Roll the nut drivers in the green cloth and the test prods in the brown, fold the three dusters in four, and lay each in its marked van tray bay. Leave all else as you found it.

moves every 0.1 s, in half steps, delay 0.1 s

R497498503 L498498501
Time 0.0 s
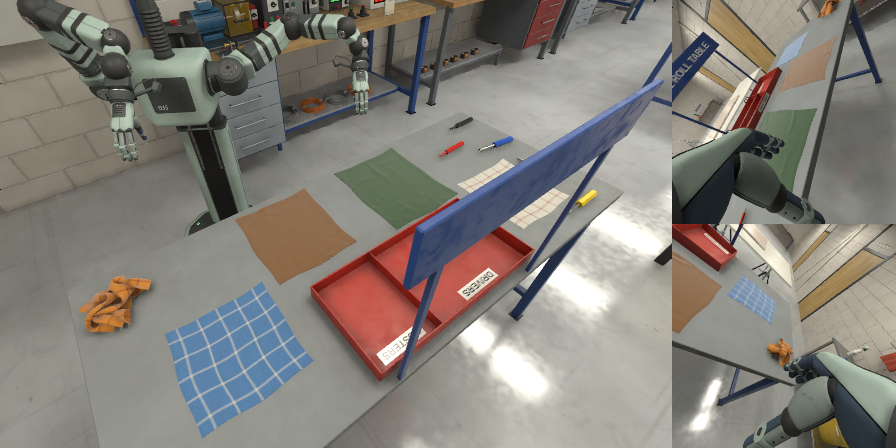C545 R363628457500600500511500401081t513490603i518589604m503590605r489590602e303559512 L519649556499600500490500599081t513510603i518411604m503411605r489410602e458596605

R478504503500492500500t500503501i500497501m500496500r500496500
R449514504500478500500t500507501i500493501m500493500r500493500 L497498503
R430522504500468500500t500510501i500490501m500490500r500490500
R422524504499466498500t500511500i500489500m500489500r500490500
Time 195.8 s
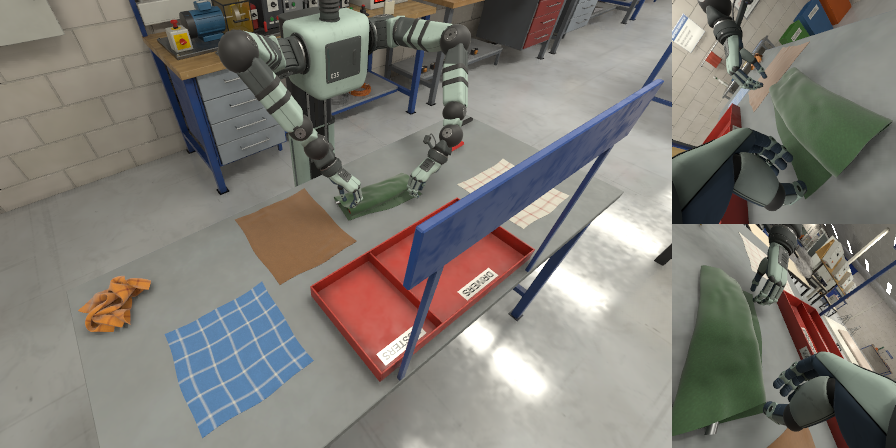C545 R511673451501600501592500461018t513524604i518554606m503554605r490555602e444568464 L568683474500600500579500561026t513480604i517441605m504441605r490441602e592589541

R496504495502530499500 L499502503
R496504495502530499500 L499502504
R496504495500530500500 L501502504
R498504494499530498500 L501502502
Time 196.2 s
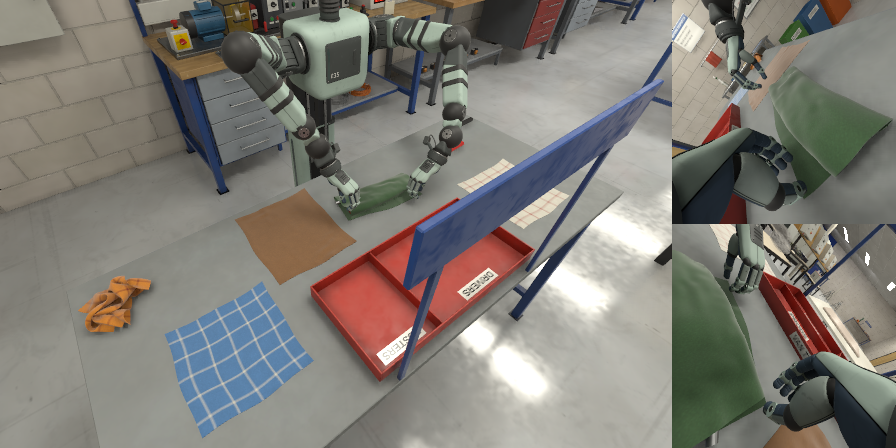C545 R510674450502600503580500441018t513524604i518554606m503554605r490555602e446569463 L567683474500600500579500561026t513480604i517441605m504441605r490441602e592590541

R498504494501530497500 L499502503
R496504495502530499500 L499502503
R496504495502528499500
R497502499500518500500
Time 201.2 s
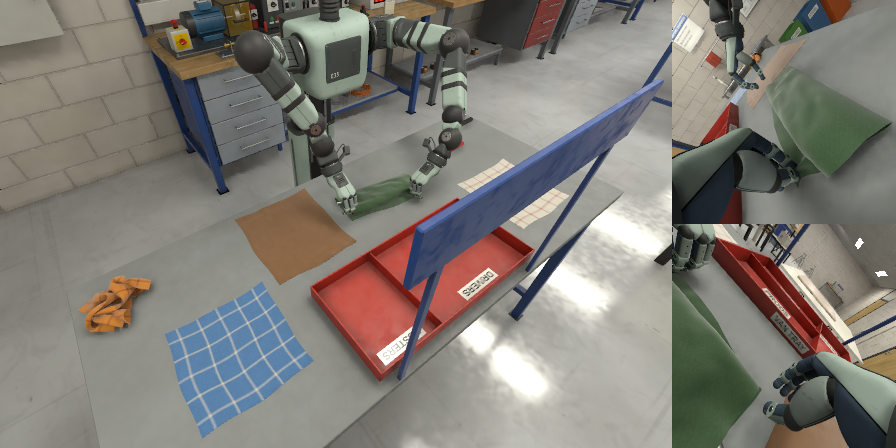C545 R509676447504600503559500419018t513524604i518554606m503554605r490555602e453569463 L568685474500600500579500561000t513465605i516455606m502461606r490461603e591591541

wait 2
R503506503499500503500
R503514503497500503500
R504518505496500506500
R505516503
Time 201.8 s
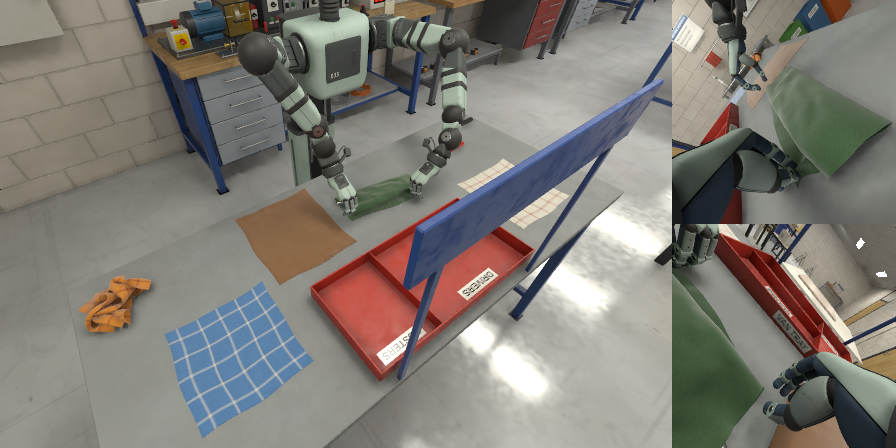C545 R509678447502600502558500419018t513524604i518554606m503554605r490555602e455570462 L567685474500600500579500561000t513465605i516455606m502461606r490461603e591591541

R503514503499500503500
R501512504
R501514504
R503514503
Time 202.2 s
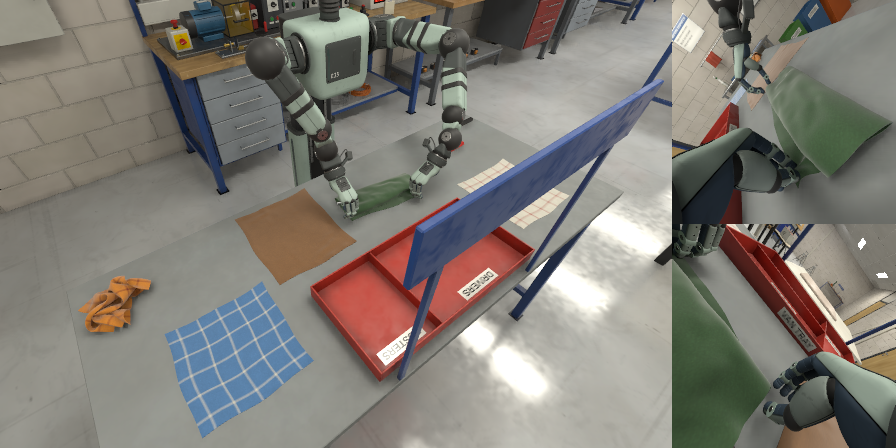C545 R510681448500600501558500419018t513524604i518554606m503554605r490555602e459572462 L567685474500600500579500561000t513465605i516455606m502461606r490461603e591591541

R503514503
R501512504
R501506502
hold
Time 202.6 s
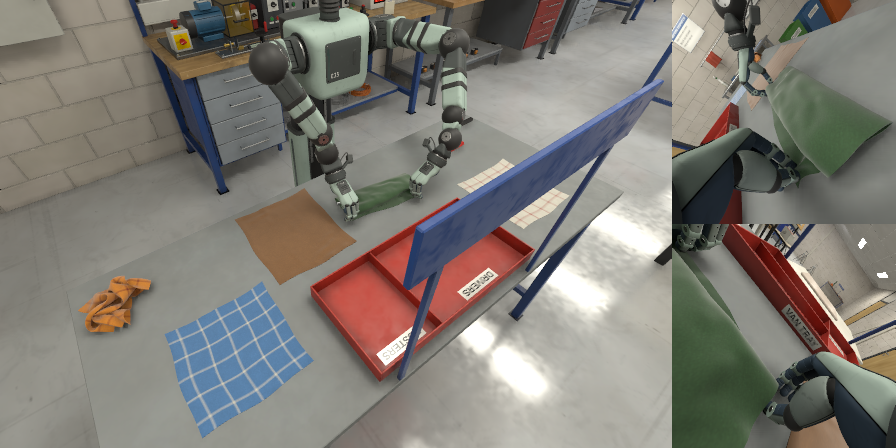C545 R510684448500600501558500419018t513524604i518554606m503554605r490555602e461574461 L568685474500600500579500561000t513465605i516455606m502461606r490461603e591591541

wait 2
R501500502
R501502502
R501504502
R501504502
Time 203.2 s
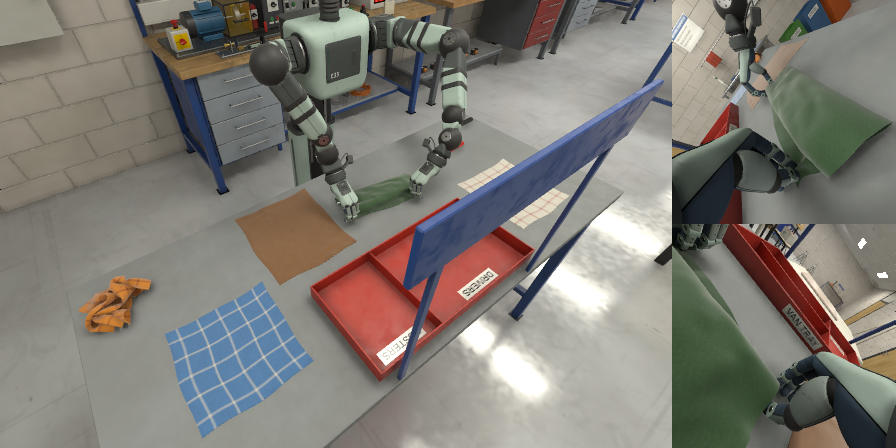C545 R510685448500600501558500419018t513524604i518554606m503554605r490555602e461575461 L568685474500600500579500561000t513465605i516455606m502461606r490461603e591591541

R501504502
R499504503
R499504503i500501500
hold
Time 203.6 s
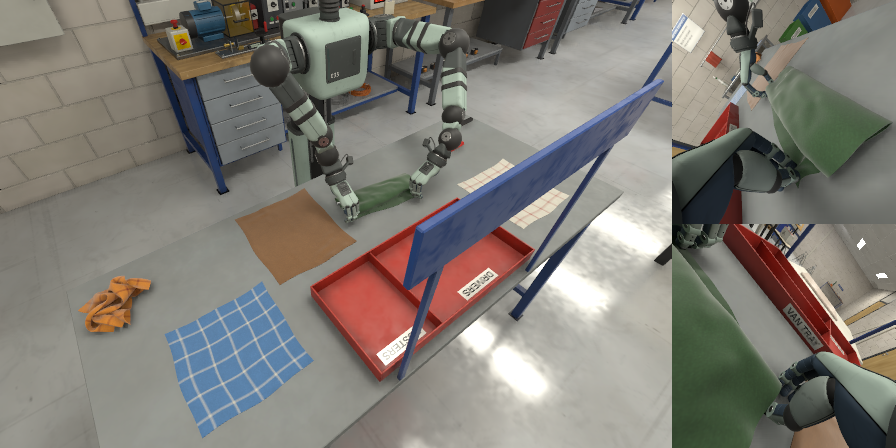C545 R511685448501600500558500419017t512524604i518554605m503554605r490555602e461576460 L568685474500600500579500561000t513465605i516455606m502461606r490461603e591591541

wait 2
Rt500503500i500497500m500497500r500496500
Rt500504500i500496500m500496500r500495500
Rt500504500i500495500m500495500r500495500
Rt500504500i500495500m500495500r500494500
Rt500504500i500495500m500495500r500495500
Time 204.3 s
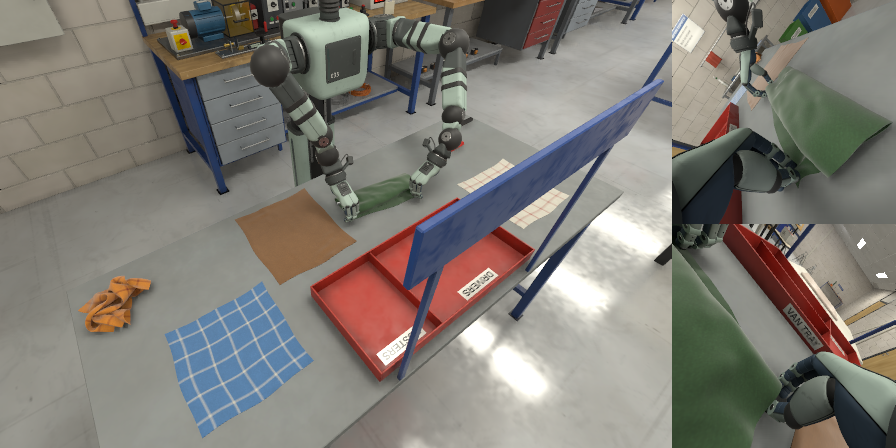C545 R511685448501600500558500419010t512527604i518550605m504550605r490550602e462576460 L568685474500600500579500561000t513465605i516455606m502461606r490461603e591592541

Rt500504500i500495500m500495500r500494500
Rt500504500i500495500m500495500r500494500
Rt500505500i500494500m500495500r500494500
Rt500505500i500494499m500495500r500494500
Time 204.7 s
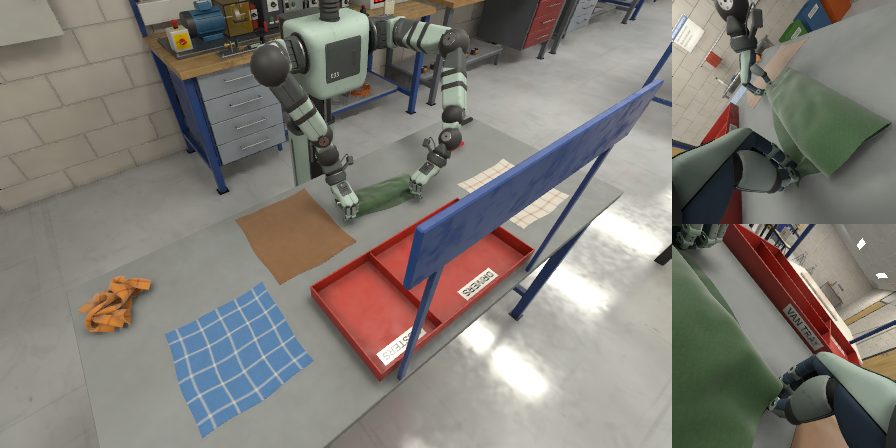C545 R511685448501600500558500419002t513530605i518546606m504545605r489544603e462576460 L568685474500600500579500561000t513465605i516455606m502461606r490461603e591592541

Rt500506500i500494498m500495500
Rt500507500i500494498m500496500
Rt500508497i499494498m500498499
Rt502520492i498488495m500495497
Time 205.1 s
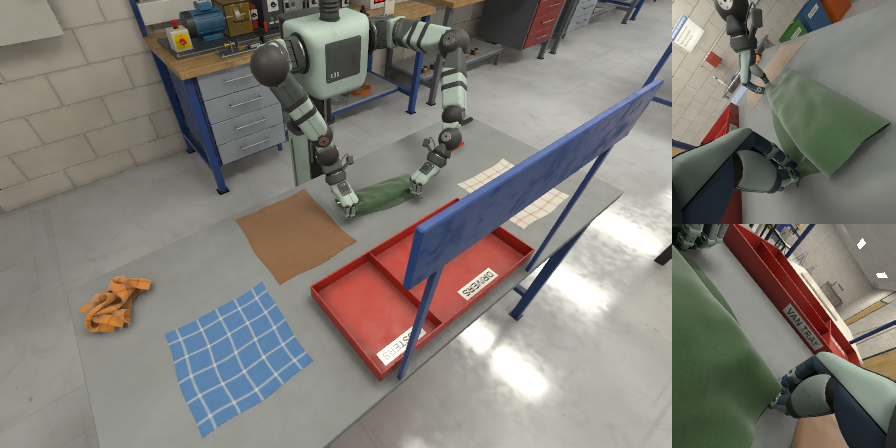C545 R511685448501600501558500419000t512533606i519543606m503540606r489538603e461575461 L568685474500600499579501561000t513465605i516455606m502461606r490461603e591592541

Rt504529485i497482491m501492495
R498504501t504530484i497481490m501491495
Ri497484492m502492496
Rt505523487
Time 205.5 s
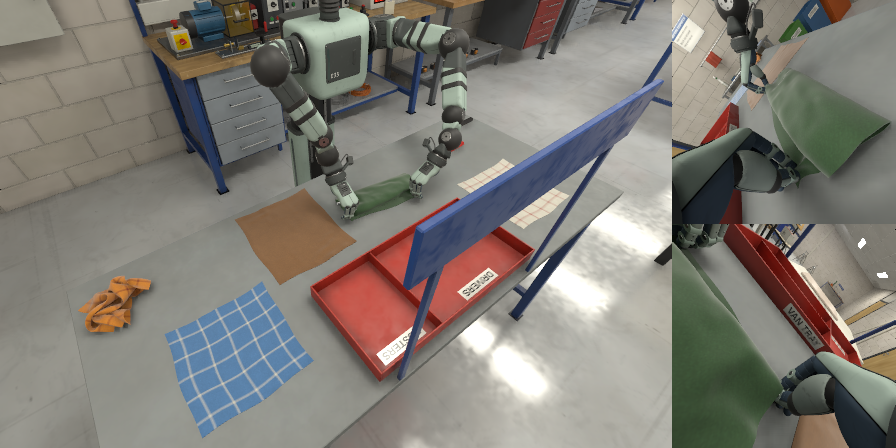C545 R511686448501600501558500419000t511541603i518538604m503539605r489538603e462576460 L567685474500600500579500561000t513465605i516455606m502461606r490461603e591592541

R499502503
R498504501
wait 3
R497504503
hold
hold
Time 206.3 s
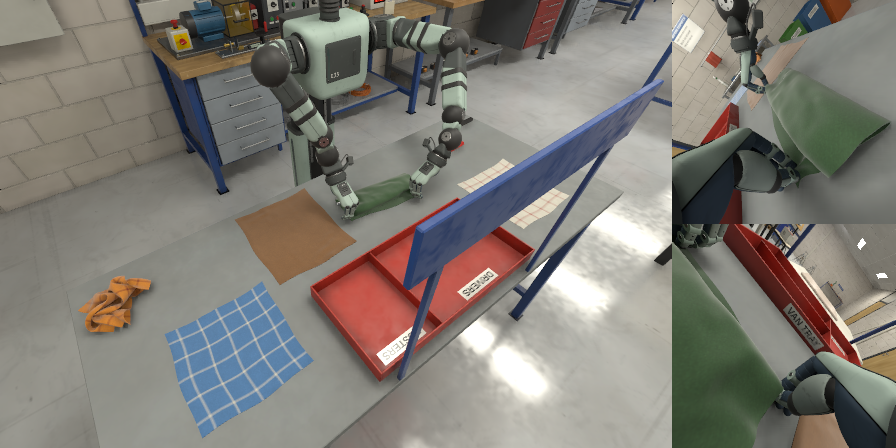C545 R511686448501600500558500419000t511541603i518538604m502538605r489538603e462576460 L568685474500600499579501561000t513465605i516455606m502461606r490461603e591592541

R497506503
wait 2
R499500498 L501498504
R503496495 L501492502
R506492492 L500488500
R508488491 L500484500
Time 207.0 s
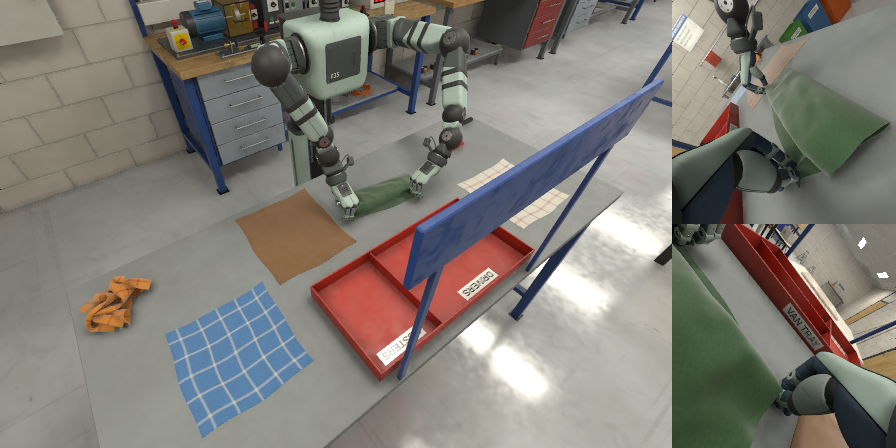C545 R511685447500600501558500419000t511541603i518538604m502538605r489538603e462575461 L568684473500600500579500561000t513465605i516454606m502461606r490461603e591590541

R506484494 L501482502
R506484494 L501482502
R505486496 L501484502
R504484494 L501484502
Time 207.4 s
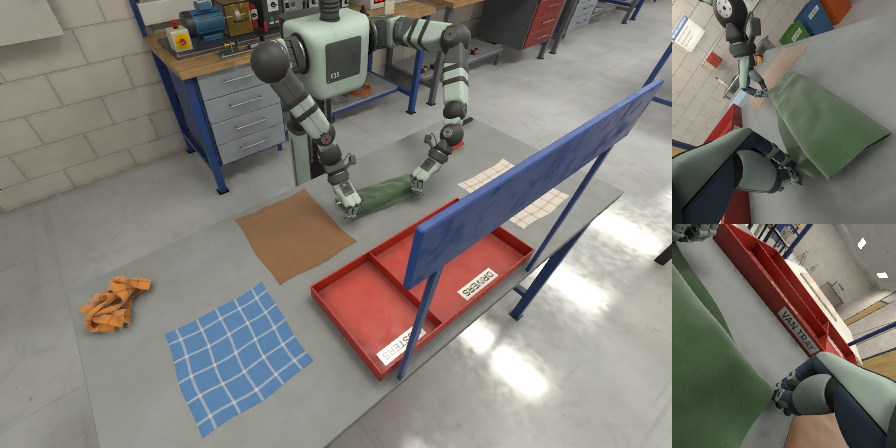C545 R513682445500600501558500419000t511541603i518538604m502538605r489538603e462573461 L568681473500600500579500561000t513465605i516454606m502461606r490461603e592588541

R504482494 L501484504
R505482496 L499484504
R505482496 L499484504
R504480494 L499484504
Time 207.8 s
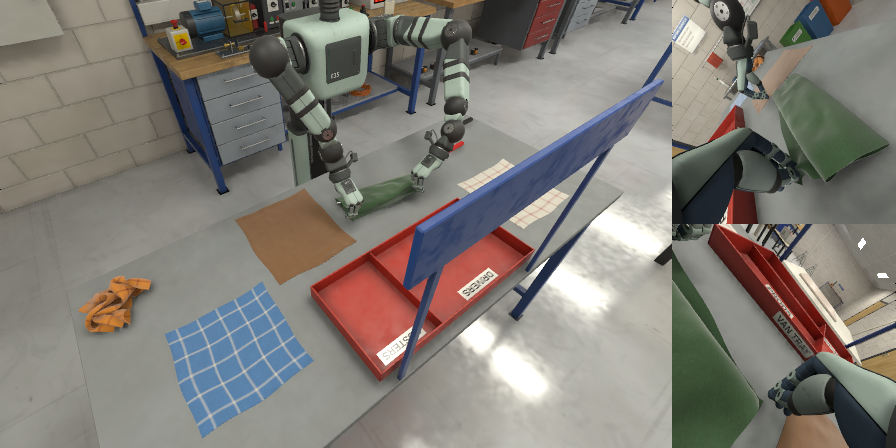C545 R514679444500600501559500419000t511541603i518538604m502538605r489538603e461571462 L568678474500600500579500561000t513465605i516454606m502461606r490461603e592586542

R504482494t502495502i500504501m501503500r500504500 L499484504
R505482496498502501500t501495501i501504501 L499486503
Rt500495501i501503501m501503500 L499492503
R501496502500500500500t500499500i501499500m500501500
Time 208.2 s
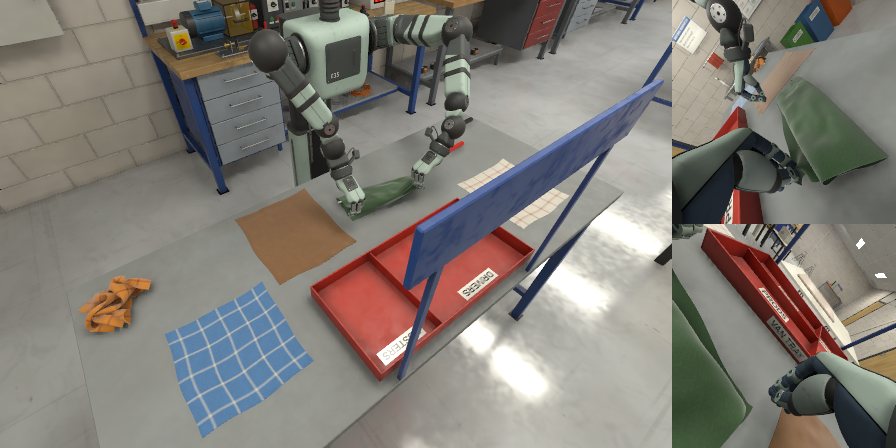C545 R515675442500600500558500418000t511540603i519542605m503540605r489541602e461568463 L568675474500600500579500561000t513465605i516454606m502461606r490461603e592583543

Rt500501499
hold
Rt499498500i500499500
Rt499498500
Rt499499500
hold
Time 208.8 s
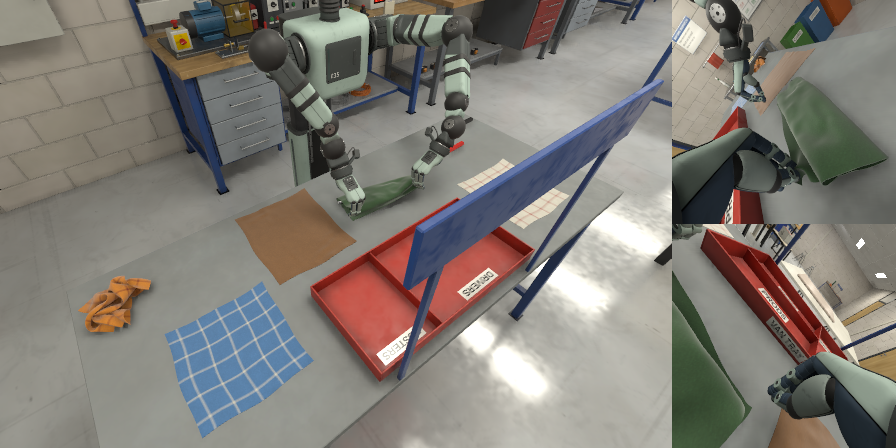C545 R515675442500600500558500419000t512540602i520542605m503541605r489542603e461568463 L568675474500600500579500561000t513465605i516454606m502461606r490461603e592583543

Rt499500500
hold
hold
hold
Rt499499500
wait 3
Rm499501501
hold
Rt498499499
Ri501501500
hold
hold
R508496504500486500500t499500500 L501500502498498501500
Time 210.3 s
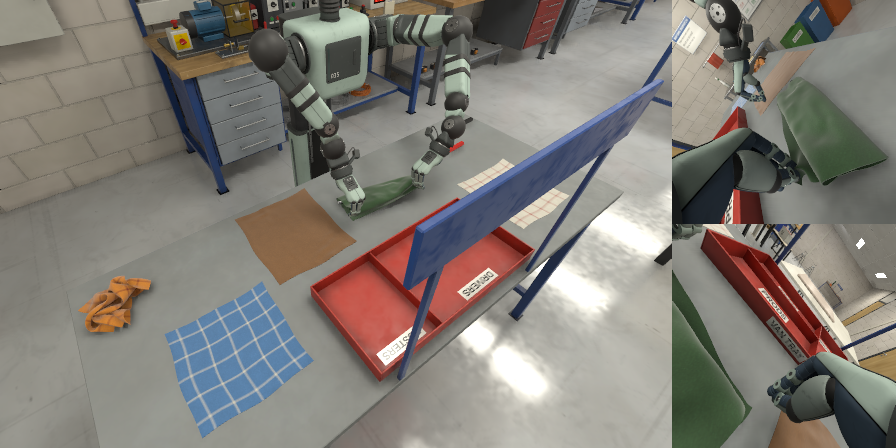C545 R515675442500600500558500419000t511539601i520540605m502541605r489542603e461568463 L567675474500600500579500561000t513465605i516454606m502461606r490461603e592583543

R515494508500470500500t499496501i501506502m500505501r500504500 L503502501497496503500
R518494509500466500500t499487501i502513503m499512501r500512501 L503502501496496506500
R520494508500466500500t499480501i501519502m499515501r500514500 L503502501496498506500
R520494508500464500500t500483501m500513500r500510499 L503504501496498506500
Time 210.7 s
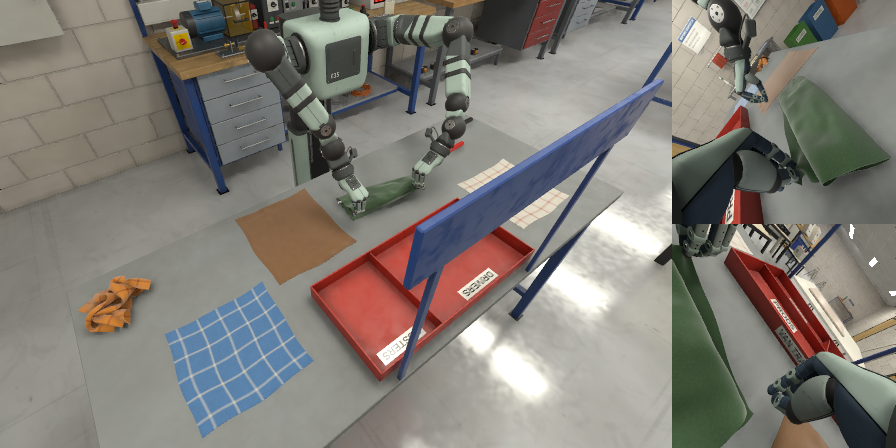C545 R517675443500600500571500430000t510535602i521544606m502545606r489546603e459568463 L568676473498600498578503563000t513465605i516454606m502461606r490461603e593584544

R518494511500464500500t501490501i499508499m500508500r500505499 L503504501496496506500
R518492509500466500500i498505499m500505499r500504500 L502502499496496506500
R518492511500466500500t501500501i498502499m501502500 L502502499494498506500
R518494509500466500500 L503504501495498504500
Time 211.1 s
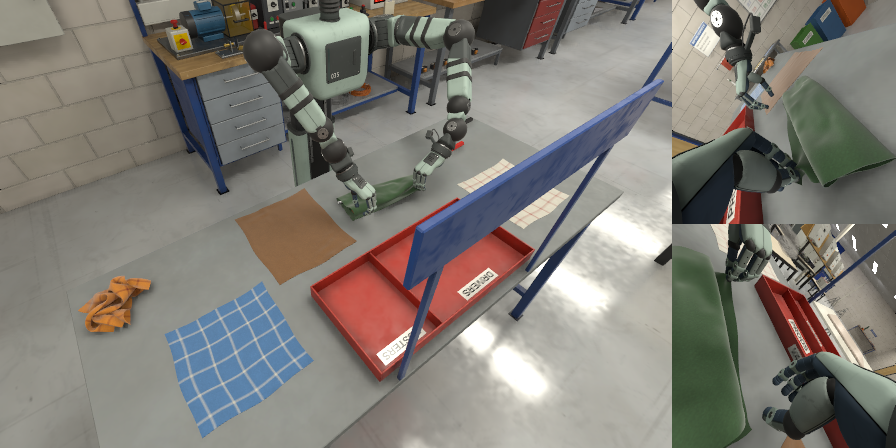C545 R522674445500600500587500451027t511518603i520558607m501558606r489557602e458568463 L568677473494600495576508564000t513465605i516454606m502461606r490461603e595587545

R518496509500466500500t501501501m501500500 L503504503495496504500
R518494509500466500500e505510496 L503502501496496506500
R518494511500466500500i499500499m501500499 L503504501496498506500
R521498514500468500500t501501500i499499499 L503506501496498506500
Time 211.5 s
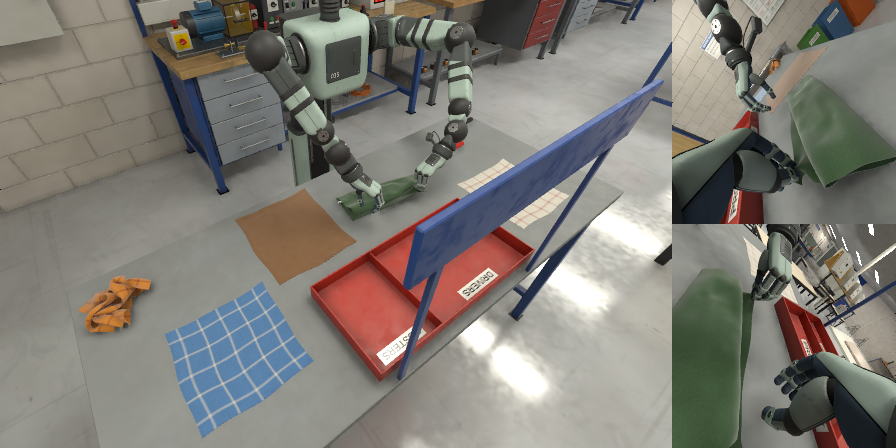C545 R526672447500600500598500479027t511519604i519560606m503559606r489558602e459569463 L569678472490599491574514566000t513465605i516454606m502461606r490461603e597590547

R525504517500468500500 L502506499494496506500
R527506519500468500500 L504506499494496506500
R525506517500468500500 L503508501494496506500
R525506517500468500500 L503506501494496506500
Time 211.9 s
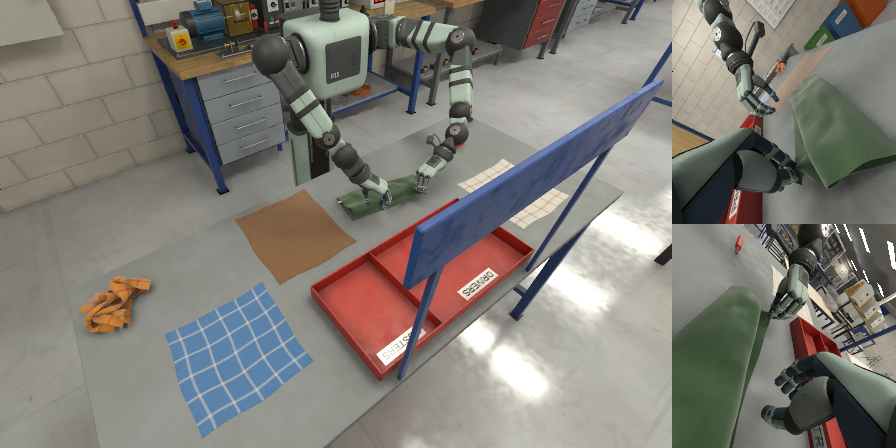C545 R532673450499600500600501503026t512520604i518559605m503559605r489558602e465571462 L569680472485598486572520567000t513465605i516454606m502461606r490461603e599594548

R525506517500468500500 L503506501494496506500
R525504517500468500500 L502506499494496506500
R525504517502468499500 L502508499494496506500
R525506517502470499500 L502508499494496506500
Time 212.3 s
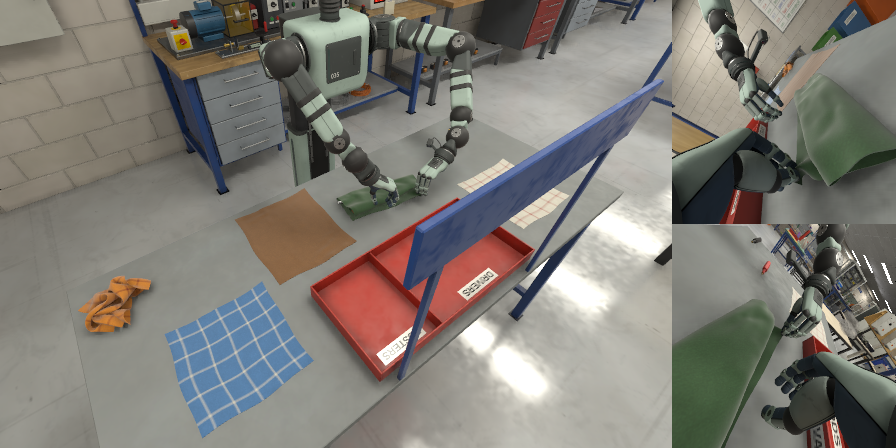C545 R536675453499600500597501525026t512520604i518559605m503559605r489558602e470573463 L570681471482597482569526568000t513465605i516454606m502461606r490461603e600597550

R523506518500472500500 L503506501495496504500
R514502512500482500500 L501502502497498503500
hold
hold
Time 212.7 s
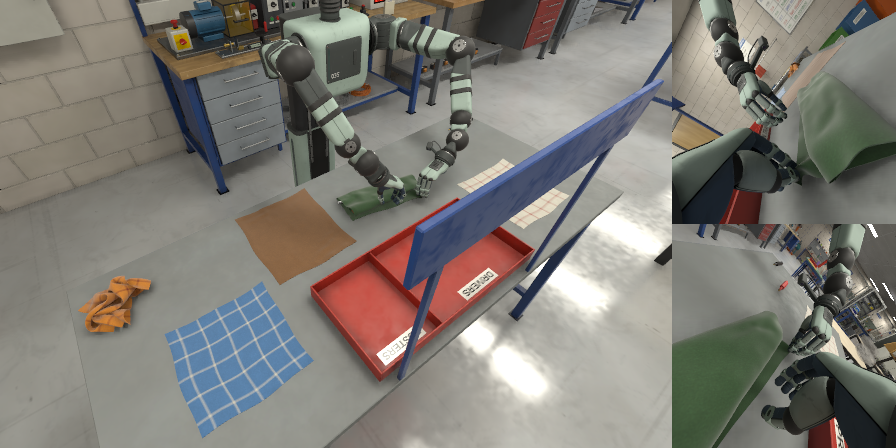C545 R541676456499600500590500543026t512520604i518559605m503559605r489558602e476576463 L570683471479595478567531568000t513465605i516454606m502461606r490461603e601600551

R496498501499500498500
hold
hold
hold
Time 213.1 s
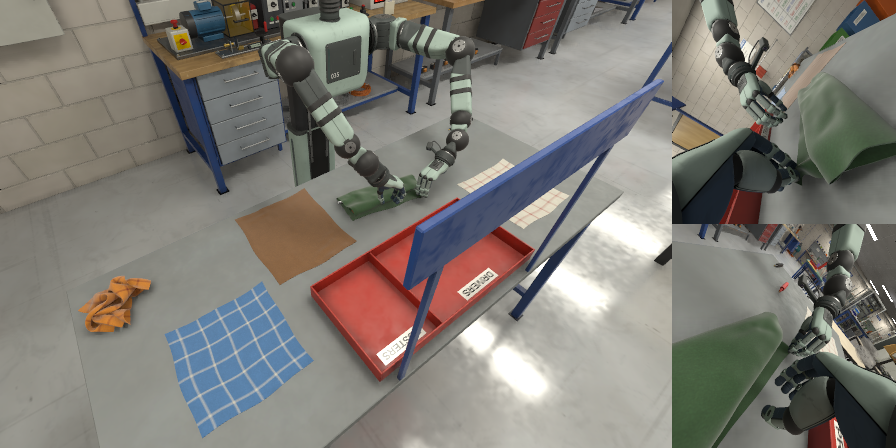C545 R541676456500600500590500543026t512520604i518559605m503559605r489558602e476577463 L570683471479595478566531568000t513465605i516454606m502461606r490461603e601600551

L499500503
R498500501
L496500501
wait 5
R499508503498502501500
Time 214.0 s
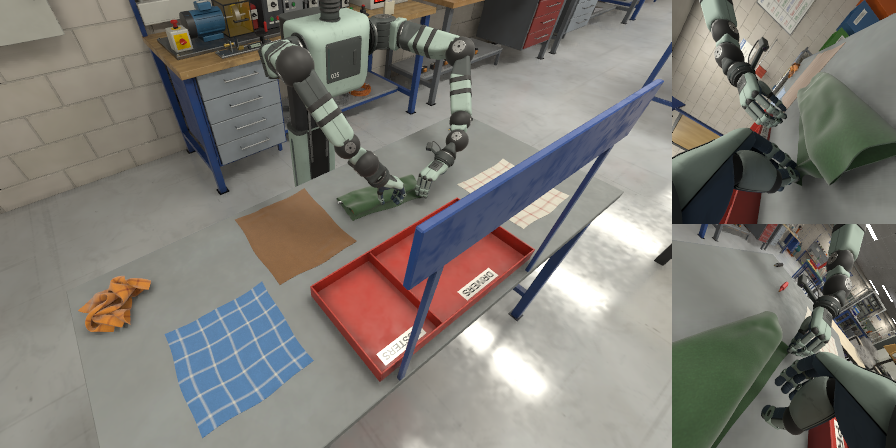C545 R541676455500600500590500543026t512520604i518559605m503559605r489558602e476577463 L570683471479595478566531568000t513465605i516454606m502462606r490461603e600600551

R499518504498506501500
R500524506501508502500
R501522508500506500500
R499518509
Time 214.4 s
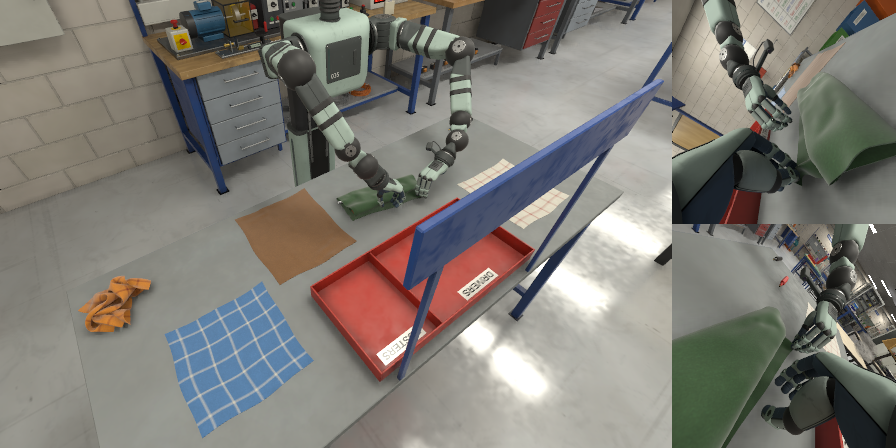C545 R541680456499600500592501540026t512520604i518559605m503559605r489558602e477579463 L570683471479595478566531568000t513465605i516454606m502462606r490461603e600600551

R497514509
R494512508
R494512508
hold
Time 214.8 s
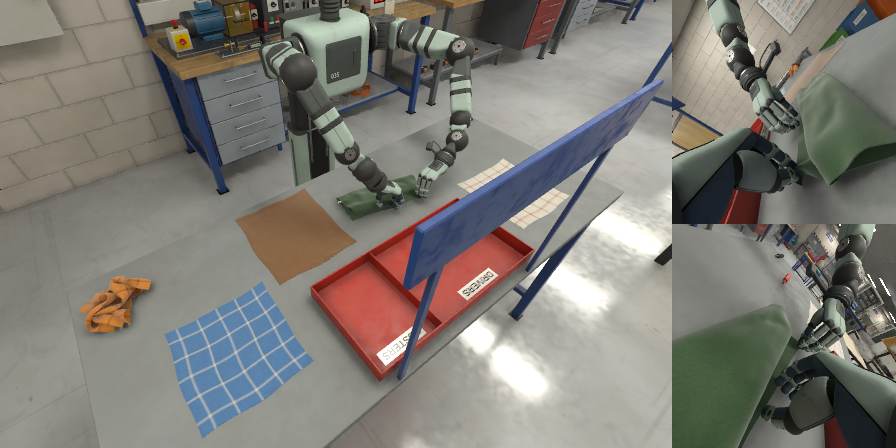C545 R541684458500600500592500539026t512520604i518559605m503559605r489558602e477581462 L570683471479595478566531568000t513465605i516454606m502462606r490461603e600600551

hold
R499498503
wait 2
R498500501
R498504501
R499506503
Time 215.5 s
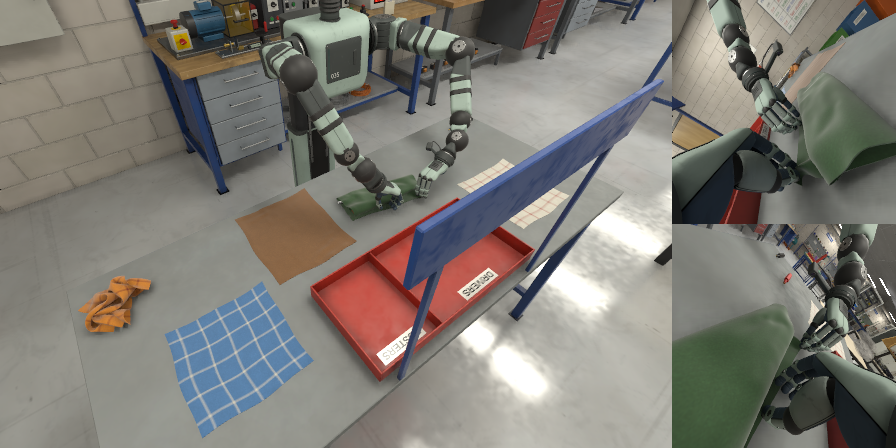C545 R540684458500600500592500539026t512520604i518559605m503559605r489558602e477581462 L570683471479595478566531568000t513465605i516454606m502462606r490461603e600600551

R499504503
R499504503
hold
R499504503
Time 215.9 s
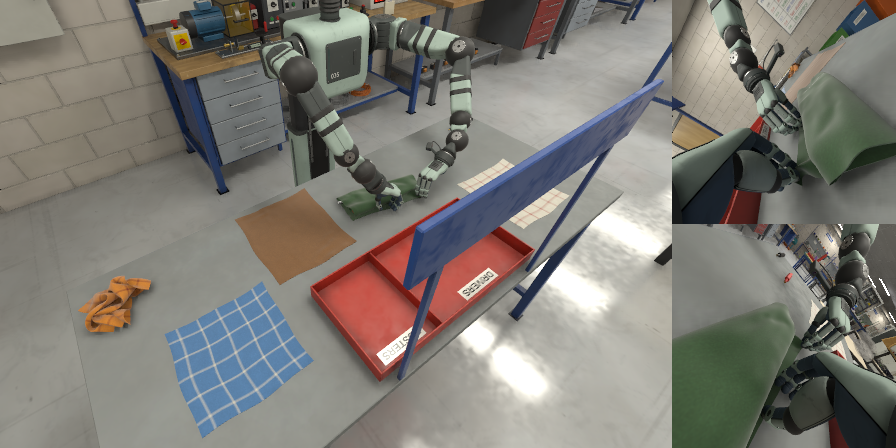C545 R541685458500600500592500539026t512520604i518558605m503559605r489558602e478582462 L570683471479595478566531568000t513465605i516454606m502462606r490461603e600600551

hold
Rt501501500i499501501
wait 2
Rt500503500i500498500m500497500r500496500
Rt500505500i500495500m500496500r500494500
Rm500496500
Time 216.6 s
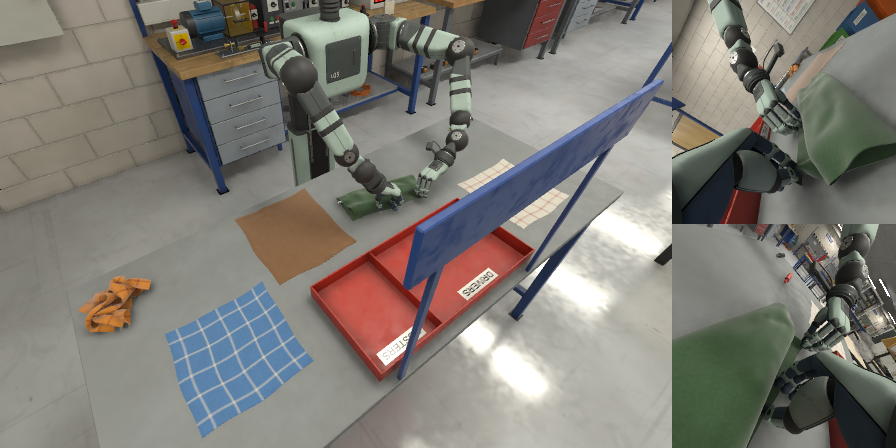C545 R541685458500600500592500539022t513522604i517556605m503557605r489555603e478582462 L570683471479595478566531568000t513465605i516454606m502462606r490461603e600601551

Rt500505500i500495500m500495500r500494500
Rt500504500i500495500m500495500r500494500
Rt500504500i500495500m500495500r500494500
Rt500505500i500494500m500495500r500494499
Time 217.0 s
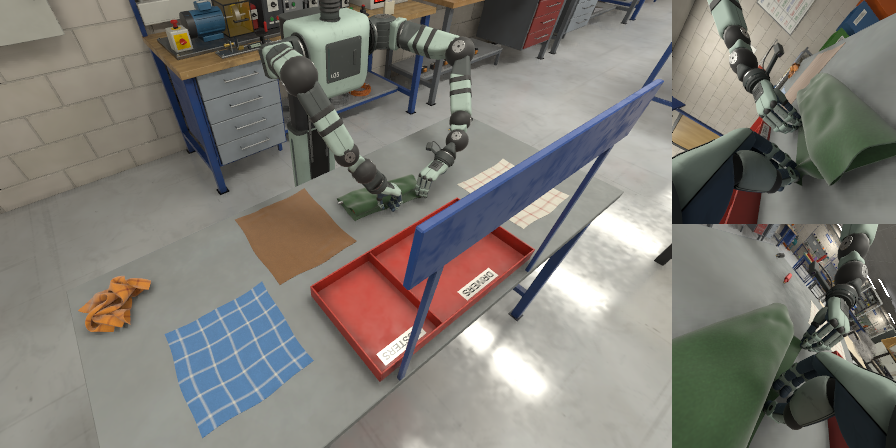C545 R541685458501600500592500539014t513525605i517552606m503552605r489549603e478582462 L570683471478595478566531568000t513465605i516454606m502461606r490461603e600601551

Rt500505500i500493499m500495500r500494499
Rt500505500i500498499m500495500r500494500
Rt500505500m500495500r500495500
Rt500505500m500495500r500495500
